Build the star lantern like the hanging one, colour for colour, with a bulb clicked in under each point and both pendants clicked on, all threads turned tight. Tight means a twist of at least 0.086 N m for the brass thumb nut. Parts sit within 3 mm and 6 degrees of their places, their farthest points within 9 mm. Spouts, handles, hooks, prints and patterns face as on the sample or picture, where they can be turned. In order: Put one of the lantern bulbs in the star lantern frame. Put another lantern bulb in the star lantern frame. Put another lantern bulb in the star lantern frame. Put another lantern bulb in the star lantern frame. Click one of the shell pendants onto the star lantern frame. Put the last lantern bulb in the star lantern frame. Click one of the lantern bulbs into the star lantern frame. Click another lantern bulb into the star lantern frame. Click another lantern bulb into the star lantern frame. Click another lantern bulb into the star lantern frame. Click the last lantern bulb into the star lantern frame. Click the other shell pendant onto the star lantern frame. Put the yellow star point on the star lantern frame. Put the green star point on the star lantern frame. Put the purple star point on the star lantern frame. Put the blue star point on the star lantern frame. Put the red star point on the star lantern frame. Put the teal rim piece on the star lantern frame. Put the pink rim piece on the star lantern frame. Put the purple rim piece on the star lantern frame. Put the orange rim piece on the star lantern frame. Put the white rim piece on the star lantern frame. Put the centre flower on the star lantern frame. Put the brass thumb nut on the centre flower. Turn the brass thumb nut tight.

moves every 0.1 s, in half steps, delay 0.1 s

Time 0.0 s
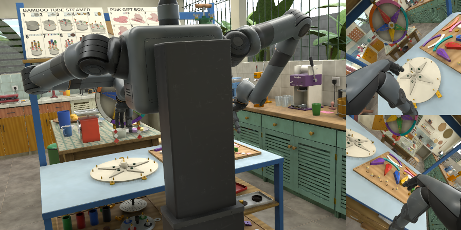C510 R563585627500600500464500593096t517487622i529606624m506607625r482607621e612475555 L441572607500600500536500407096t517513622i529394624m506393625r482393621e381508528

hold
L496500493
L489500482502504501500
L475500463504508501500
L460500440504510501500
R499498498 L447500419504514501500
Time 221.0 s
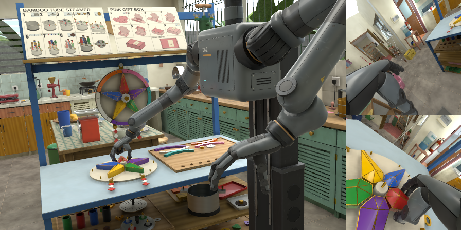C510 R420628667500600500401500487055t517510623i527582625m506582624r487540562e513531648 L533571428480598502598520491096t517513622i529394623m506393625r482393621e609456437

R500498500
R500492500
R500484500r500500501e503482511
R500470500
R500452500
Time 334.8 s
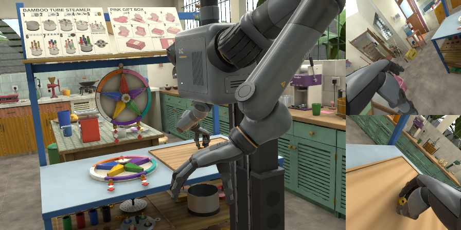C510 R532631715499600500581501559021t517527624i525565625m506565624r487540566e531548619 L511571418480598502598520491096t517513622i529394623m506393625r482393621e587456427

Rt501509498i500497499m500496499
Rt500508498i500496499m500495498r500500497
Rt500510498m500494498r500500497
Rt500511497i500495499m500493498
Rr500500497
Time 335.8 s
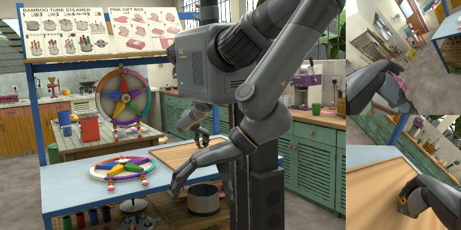C510 R532630715499600500581501559018t517530623i525565625m506565625r487541558e531548618 L511571418480598502598520491096t517513622i529394623m506393625r482393621e587456427

R499432498t501513496i500495498r500501499
R484422489500498500500i500494498
R461432476t501515495m500491496r500501499
R438452463500498500500
R416478452498496501500
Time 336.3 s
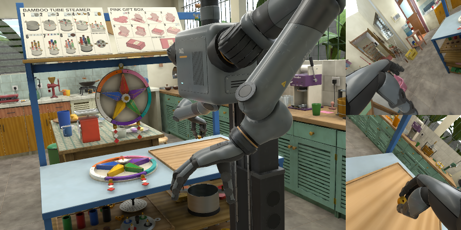C510 R526612712499600501580500560018t517530623i525565624m506564625r486542557e540546614 L511571418480598502598520491096t517513622i529394623m506393625r482393621e587456427

R405496447498496499500t501514496
R402502444
R402502444500496500500e475522484
R405502442e473518486
R406502443498496499500e466520488
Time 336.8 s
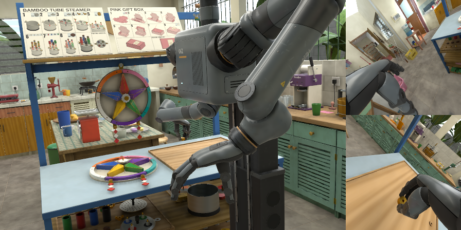C510 R501611697500600501578500563018t517530623i525565624m506564624r486543556e536552608 L511571418480598502598520491096t517513622i529394623m506393625r482393621e587456427

R404502444e462520489
R404500444500496500500e459520490
R404500444e457518491
R404502444498496499500
R404500444
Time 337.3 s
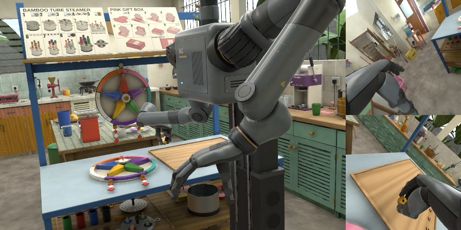C510 R475611681500600500576500565018t517530623i525565624m506564624r486543556e525558605 L511571418480598502598520491096t517513622i529394623m506393625r482393621e587456427

R406500443499498502500
R406500443500496500500
R406500445500496500500e441508495
R404500444500496500500
R406500445500496500500
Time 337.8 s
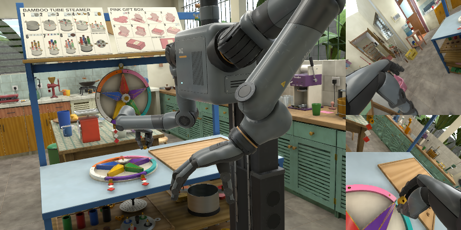C510 R449611666500600500574500567018t517530623i525565624m506564624r486543556e510561603 L511572418480598502598520491096t517513622i529394623m506393625r482393621e587456427

R406500445
R415502450499498502500
R429506458499496502500
R449510468
R472512483
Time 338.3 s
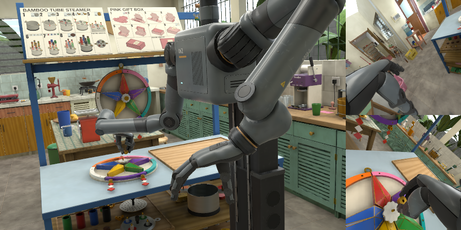C510 R426612652499600500572500570018t517530623i525565624m506564624r486543556e492562599 L510572418480598502598520491096t517513622i529394623m506393625r482393621e587456427

R488510492
hold
hold
R500500500m500490496
hold
R500504500499500498500
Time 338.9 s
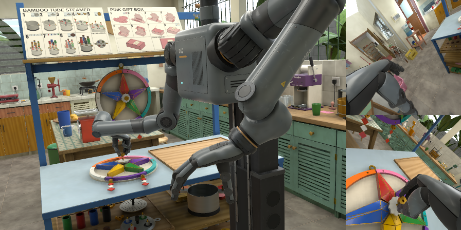C510 R423613651499600500572501570018t517530623i525565624m506564624r486543556e489561597 L511571418480598502598520491096t517513622i529394623m506393625r482393621e587456427

R500512500
R501516498499500498500
R501518498e498498506
R500516500
R499514502
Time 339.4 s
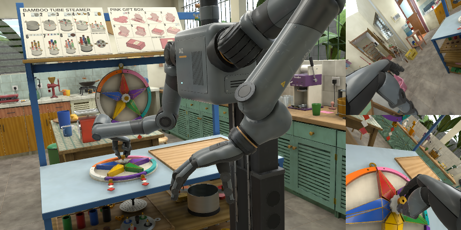C510 R424617650501600499572500570018t517530623i525565624m506564624r486543556e488561598 L511572418480598502598520491096t517513622i529394623m506393625r482393621e587456427

R500510500500502500500
R500504500500506500500
R500504500500512500500
R500504500500520500500
R500504500500528500500
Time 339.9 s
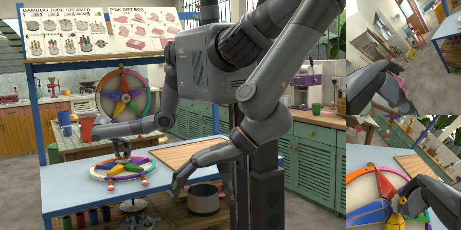C510 R423618650501600500576500565017t516530623i525564624m506564624r486543556e486561598 L511572418480598502598520491096t517513622i529394623m506393625r482393621e587456427

R500504500500532500500
R500504500500534500500
R500504500498534499500
R500504500498534499500
R500504500500534500500
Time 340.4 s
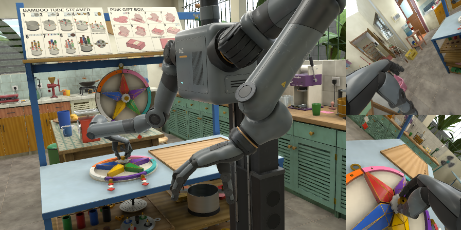C510 R424618650500600499592500539017t516530623i525564624m506564624r486543556e478558597 L511572418480598502598520491096t517513622i529394623m506393625r482393621e587456427

R500504500500530500500
R500504500500524500500
R500504500500518500500
R500504500500512500500
hold
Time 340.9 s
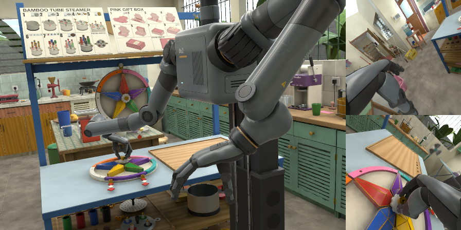C510 R424618651500600499598500518017t516530623i525564624m506564624r486543556e471555597 L511572418480598502598520491096t517513622i529394623m506393625r482393621e587456427

hold
Rt501511497i500497499m500492496
Rt500504499i500499500m500497499
Rt500499500i500501500m500501500
Rt500499500i500501500m500501500
Rt500498500i500502500m500502500
R500504500t500498500i500503500m500502500
Rt500493500i501506500m500506500r500499502
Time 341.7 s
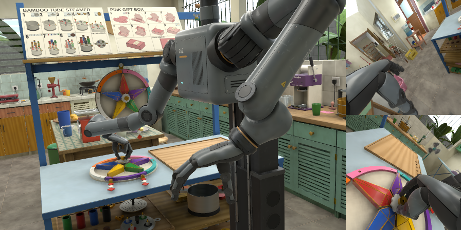C510 R424619651500600499599500517022t516528623i525566624m506566624r486543556e470555597 L511572418480598502598520491096t517513622i529394623m506393625r482393621e587456427

Rt501488500i501512500m500513500r500499505
Rt501488500i501512500m500512500r500500506
Ri501508500r500499505
Rr500499505
Rt500498500r500499504
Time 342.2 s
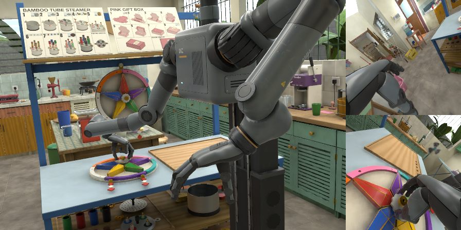C510 R424619650500600499599500517048t517515623i527580624m506580624r487541563e470555597 L511571418480598502598520491096t517513622i529394623m506393625r482393621e587456427

Rr500499503
hold
Rr500500501
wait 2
R506502500
R513502500501502502500
R516502501
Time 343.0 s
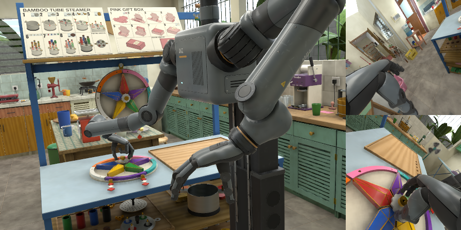C510 R424619650500600499599500517050t517514623i527580624m506580624r487540567e471555597 L511571418480598502598520491096t517513622i529394623m506393625r482393621e587456427

R516500503500498500500
R514500515500490500500
R513500527500484500500
R516500530500480500500
R519500527500478500500
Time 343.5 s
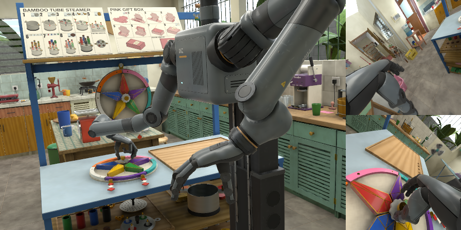C510 R428619653499600500597501522052t516511623i527580624m506580624r487540567e476557597 L511572418480598502598520491096t517513622i529394623m506393625r482393621e587456427

R523500520500478500500t500503500
R526500510500478500500t499504500
R525500499500478500500t499505500
R522502490500478500500t498504500
R515502484500478500500t496502500
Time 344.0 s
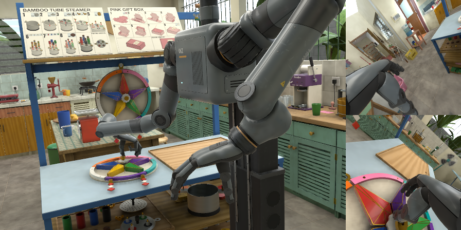C510 R434619658499600500591501541049t520514624i527580624m506580624r487540567e485560599 L510571419480598502598520491096t517513622i529394623m506393625r482393621e587456427

R509502478498478499500t496499500e539510495
R497502476498478499500
R490502478500478500500t497495500
R480502482500478500500t499494500
R473502486500478500500t500493500
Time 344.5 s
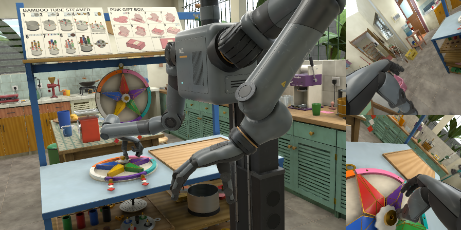C510 R435619654499600499581501559045t515518623i527580624m506580624r487540567e494563597 L511571418480598502598520491096t517513622i529394623m506393625r482393621e587456427

R470500495500478500500t501494500
R470500503500478500500
R471500512500478500500t503498500
R473500519500480500500t502500500
R480500525500480500500t502502500
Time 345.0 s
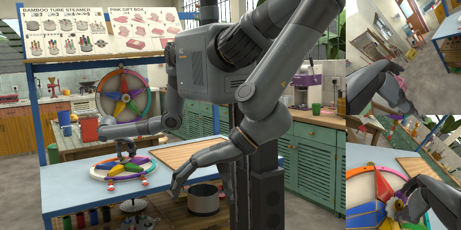C510 R427619653500600499567501575052t515511623i527580624m506580624r487540567e493562599 L511572418480598502598520491096t517513622i529394623m506393625r482393621e587456427

R487500530500480500500t501503500
R495500530499478502500
R504498528499478502500t500503500
R512498524500478500500t500504500
R518500518500480500500
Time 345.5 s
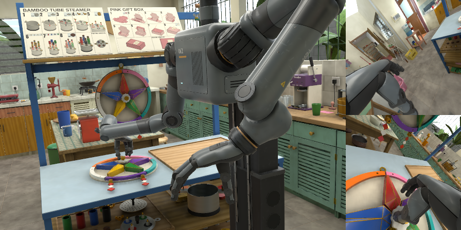C510 R424619660500600499550501586053t518511623i527580624m506580624r487540567e495560604 L510572418480598502598520491096t517513622i529394623m506393625r482393621e587456427

R524500509500480500500t498504500
R525502499500478500500t497503500
R522502488500476500500t496500500e550498507
R516502482500478500500t496498500
R507502475500478500500t497495500
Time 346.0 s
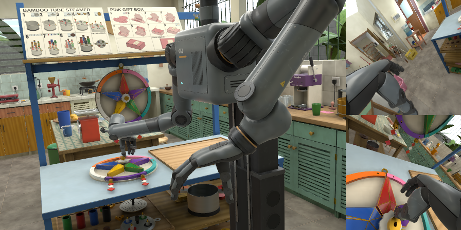C510 R429619662500600499532501595044t518519623i527580624m506580624r487540567e505560606 L510571419480598502598520491096t517513622i529394623m506393625r482393621e587456427

R499502475500480500500t498494500
R497500482500488500500t499493500
Rt500494500
R500500500t501495500
hold
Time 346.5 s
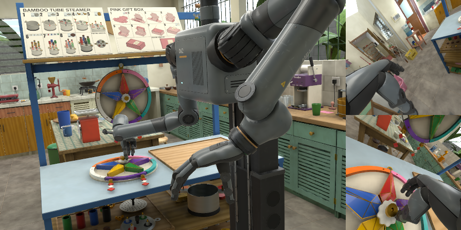C510 R430619658500600499519501598049t514514623i527580624m506580624r487540567e511560606 L511572418480598502598520491096t517513622i529394623m506393625r482393621e587456427

Rt502498501
R495500496500494500500t503499501
R488500486500486500500
R479500481500482500500t503500500
R471500485500480500500
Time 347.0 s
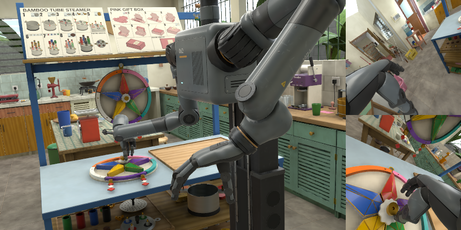C510 R429619656500600499514501599052t515511624i527580624m506580624r487540567e512560606 L511571418480598502598520491096t517513622i529394623m506393625r482393621e587456427

R467500492499478502500t503501500
R466500500499478502500
R471500508500480500500t502503500
R475500515500480500500t500503500
R481500521500478500500t499502500
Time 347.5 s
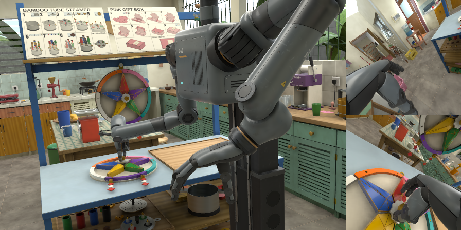C510 R421619655500600499494501600052t518511624i527580624m506580624r487540567e510559609 L511572418480598502598520491096t517513622i529394623m506393625r482393621e587456427

R488500526500478500500
R497500524500478500500t498502499
R506498523500480500500
R513500519500480500500e527484523
R521500513500478500500t496500500
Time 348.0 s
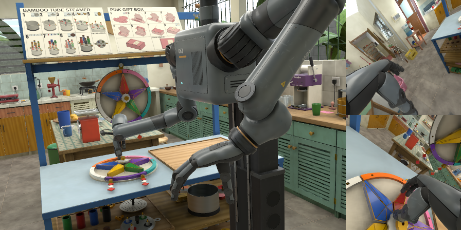C510 R417619661500600500474500597049t519515623i527580624m506580624r487540567e511556614 L510572418480598502598520491096t517513622i529394623m506393625r482393621e587456427

R525502506500478500500t495498500
R527502493498478499500t495495500
R524502484498478499500t497494500
R516502475499478502500t498493501
R507502471499478502500t500493501
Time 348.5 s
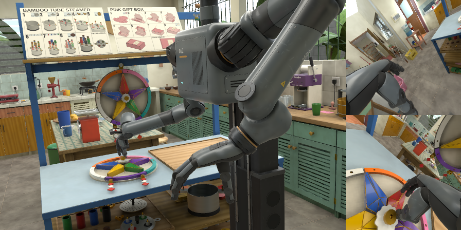C510 R423619662501600499455501589046t515517623i527580624m506580624r487540567e520552618 L511571419480598502598520491096t517513622i529394623m506393625r482393621e587456427

R498500470500478500500
R490500472500480500500t502498500
R483500474500480500500t502502500
R477500480500478500500t503503500
R473500486500478500500t502503500
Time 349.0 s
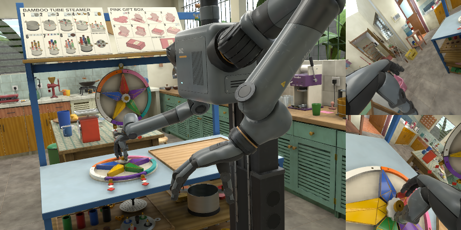C510 R422619654500600500438500579053t515510624i527580624m506580624r487540567e524550619 L511572418480598502598520491096t517513622i529394623m506393625r482393621e587456427

R469500493498480499500
R470498502498480499500t501504500
R472498510500478500500t501505500
R478500517500478500500e485478531
R483500514500484500500t500505499
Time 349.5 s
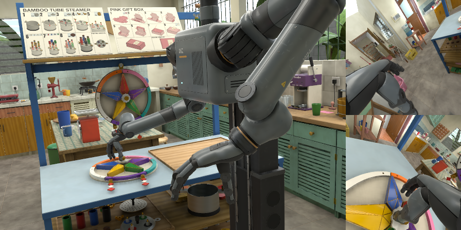C510 R414619652501600500423501564052t518512624i527580624m506580624r487540567e519548624 L511572418480598502598520491096t517513622i529394623m506393625r482393621e587456427

R487500509t499503499
R495500490
R510500467t499498500
R532500464
R548500479t499497501
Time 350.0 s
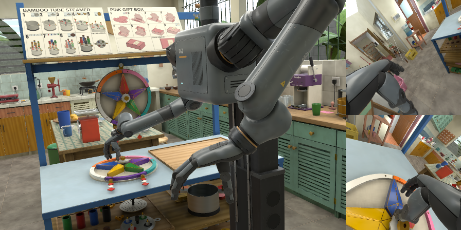C510 R412619651501600500419501559047t517516623i527580624m506580624r487540567e518546626 L510571419480598502598520491096t517513622i529394623m506393625r482393621e587456427

R553502497
R547502510t500499500
R532502512
R513502506
hold
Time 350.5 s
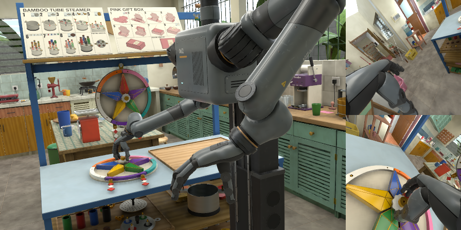C510 R424619650501600500419501559050t517514624i527580624m506580624r487540567e529544624 L511571418480598502598520491096t517513622i529394623m506393625r482393621e587456427

hold
hold
hold
R494496505499500502500
R489492509501500504500
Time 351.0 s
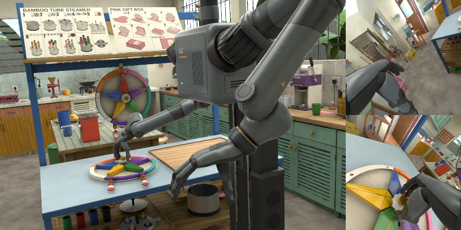C510 R424620650501600500419501559050t517513623i527580624m506580624r487540567e529544624 L511572418480598502598520491096t517513622i529394623m506393625r482393621e587456427

R489494509
R488498507
R481500501
R474500496
R472500496
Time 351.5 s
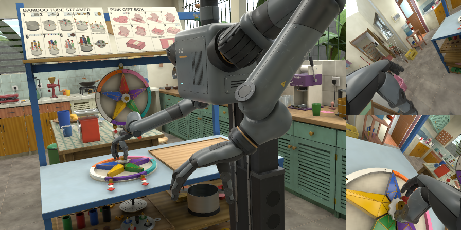C510 R420619651499600500419499559050t517513623i527580624m506580624r487540567e527545625 L511571418480598502598520491096t517513622i529394623m506393625r482393621e587456427

R471500500e474500509
R472500508t500504500e474496511
R478498517t500505500e476498510
R485500523t499505500
R492500527
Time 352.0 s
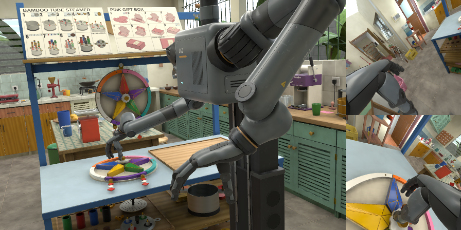C510 R413618652499600500419499559051t518512624i527580624m506580624r487540567e520545626 L511572418480598502598520491096t517513622i529394623m506393625r482393621e587456427

R502500528
R512500524t498501500
R519500520t498500500
R523500515t497498500
R525500506
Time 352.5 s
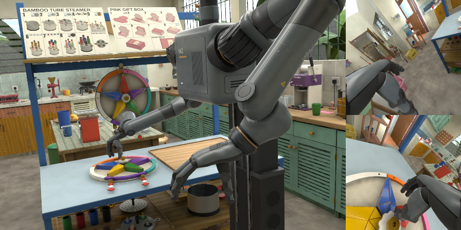C510 R414618659499600500419499559046t518518623i527580624m506580624r487540567e519544628 L511572418480598502598520491096t517513622i529394623m506393625r482393621e587456427

R528502498t498496500
R524500488t499495500
R520500483t501494500
R513500477t501494500
R506500475t502495501
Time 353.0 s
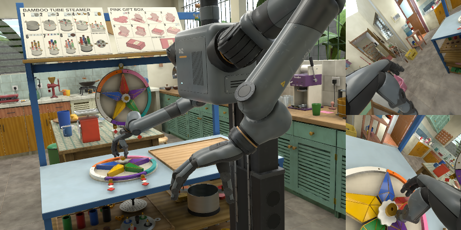C510 R421619658499600500419499559048t514515623i527580624m506580624r487540567e525543627 L511571418480598502598520491096t517513622i529394623m506393625r482393621e587456427

R495500474t503497501
R488500476
R481500480t502501500
R477500487t502503500
R474500496t501504500
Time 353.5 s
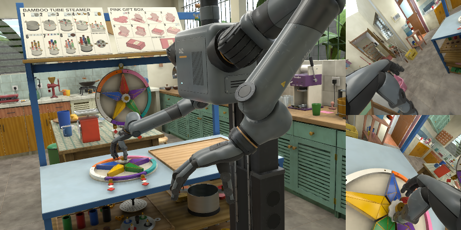C510 R419618651499600500419499559054t517509624i527580624m506580624r487540567e526545625 L511572418480598502598520491096t517513622i529394623m506393625r482393621e587456427

R475500505
R477500514t500505499
R482500520
R489500524t499504499
R498500527t498502500
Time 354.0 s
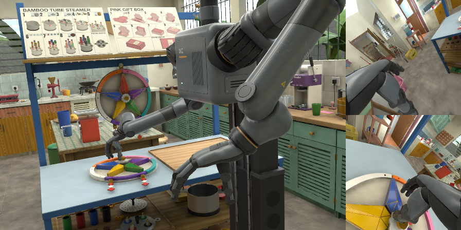C510 R413619653499600500419499559050t519513624i527580624m506580624r487540567e519546626 L511572418480598502598520491096t517513622i529394623m506393625r482393621e587456427

R507498527
R514500523t497500500
R522502517t497498500
R526500510t497497500
R527500502t498496500
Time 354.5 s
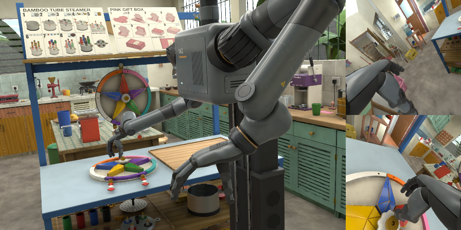C510 R415618659499600500419499559046t517518623i527580624m506580624r487540567e520544628 L511571418480598502598520491096t517513622i529394623m506393625r482393621e587456427

R525500493t499495500
R522500483t500494500
R517500478e520496497
R507500475t501495501e511498497
R500500473t502497501e504504493
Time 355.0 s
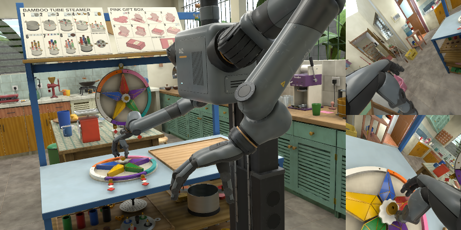C510 R421619657499600500419499559050t514513623i527580624m506580624r487540567e526543627 L511571418480598502598520491096t517513622i529394623m506393625r482393621e587456427

R491500474e498508491
R483500478t503501500e492510493
R479500485t502503500e484510497
R475500493t502504500e479508500
R474500503t501505500e476504503
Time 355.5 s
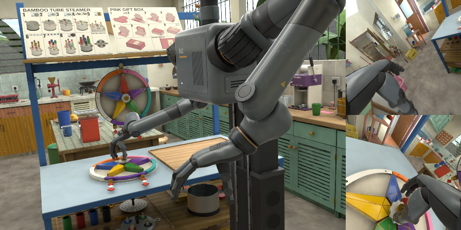C510 R419618651499600500419499559054t517510624i527580624m506580624r487540567e525545625 L511572418480598502598520491096t517513622i529394623m506393625r482393621e587456427

R476500510e475502505
R480500517t499505499e479500506
R485500523t499505499e483498507
R493498525t498504499e489494509
R502500528e497492510
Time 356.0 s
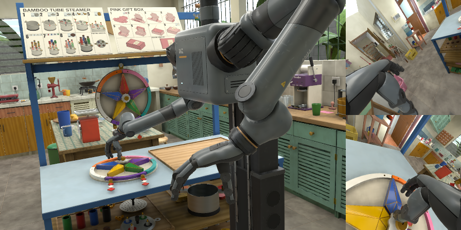C510 R412619653499600500419499559049t519515623i527580624m506580624r487540567e519546627 L511572418480598502598520491096t517513622i529394623m506393625r482393621e587456427

R512500524t498500500e504492507
R517500520t499498501e511492505
R523500513t499496501e518492503
R525500506e521494500
R526500495t500495500e524496497
